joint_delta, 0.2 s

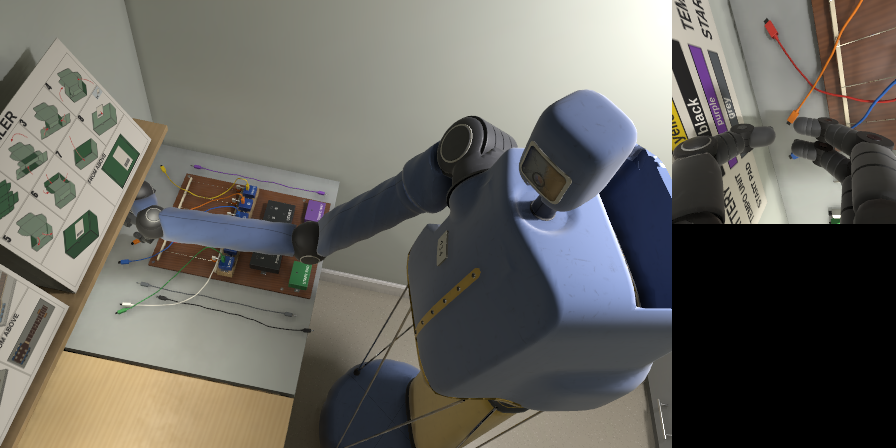R joints 30 6 1 72 55 -84 150, 923 -444 85, 25 -17 -95, -83 47 -30, 19, tips 0 -22 158, 15 20 160, -15 20 160. Torso joints 933. Base. Camera 511 478 1557, -13 -54 -83, -99 5 12

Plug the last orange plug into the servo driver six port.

R569487539367555481507501t500500500i500500500m500500500 B500500500
